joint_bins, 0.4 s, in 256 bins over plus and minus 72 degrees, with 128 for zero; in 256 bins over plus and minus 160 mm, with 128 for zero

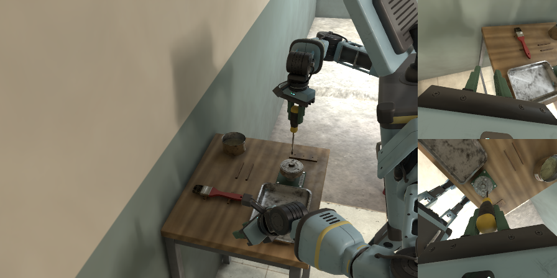R joints 106 33 -78 116 -82 101 21, 378 -111 259, 0 0 -100, 89 -45 0, 29. L joints 41 93 -40 128 -110 35 21, 438 367 180, 64 -30 -71, -42 -91 1, 31. Torso joints 496. Base. Camera 209 1133 1053, 30 -76 -57, -94 -33 -7

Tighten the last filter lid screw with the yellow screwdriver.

130 124 125 123 128 126 47 2 128 128 128 128 128 128 128 72 128 128 128 128
